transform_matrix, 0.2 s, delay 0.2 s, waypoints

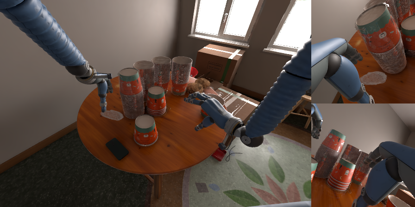R 677 -276 949, 61 35 -71, 68 24 69, 154, tips 27 -17 196, 37 167 198, 7 168 199, -22 169 194. L 794 238 1004, 0 0 -100, -100 0 0, 154, tips 26 17 196, 37 -167 198, 7 -168 200, -22 -169 194. Head -5 39. Camera 107 -9 1516, 77 -6 -64, -8 -100 0
right matrix: -0.413 0.680 0.606 0.677 0.906 0.238 0.351 -0.276 0.094 0.693 -0.714 0.949; gripper: 0.154; thumb: 0.027 -0.017 0.196; index: 0.037 0.167 0.198; middle: 0.007 0.168 0.199; ring: -0.022 0.169 0.194
left matrix: 0.000 -1.000 -0.003 0.794 -1.000 0.000 0.001 0.238 -0.001 0.003 -1.000 1.004; gripper: 0.154; thumb: 0.026 0.017 0.196; index: 0.037 -0.167 0.198; middle: 0.007 -0.168 0.200; ring: -0.022 -0.169 0.194
head: -0.079 0.685

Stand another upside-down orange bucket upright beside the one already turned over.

right matrix: -0.183 0.844 0.504 0.649 0.667 -0.270 0.695 -0.181 0.722 0.464 -0.513 0.936; index: 0.037 0.167 0.199
left matrix: 0.001 -1.000 -0.001 0.794 -1.000 -0.001 0.001 0.238 -0.001 0.001 -1.000 1.004
head: -0.090 0.684
